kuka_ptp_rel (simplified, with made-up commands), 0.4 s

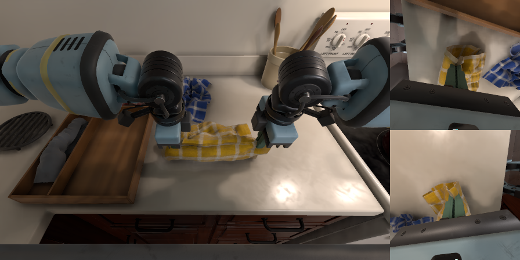R joints 119 45 -96 121 -92 85 -14, 431 -175 1013, 13 1 -99, -99 0 -13, 2. L joints 118 24 -95 112 -91 85 -2, 430 54 1013, 14 0 -99, 99 0 14, 2. Torso joints 459. Base. Head 0 49. Camera 159 0 1373, 66 0 -75, 0 -100 0

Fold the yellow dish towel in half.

R: PTP_REL {A1 -2.44, A2 1.10, A3 -3.64, A4 5.70, A5 -1.62, A6 -2.27, A7 4.59}
R: GRIP(3.5)
L: PTP_REL {A1 -3.62, A2 0.06, A3 -1.96, A4 5.14, A5 -1.21, A6 -1.40, A7 5.14}
L: GRIP(3.0)
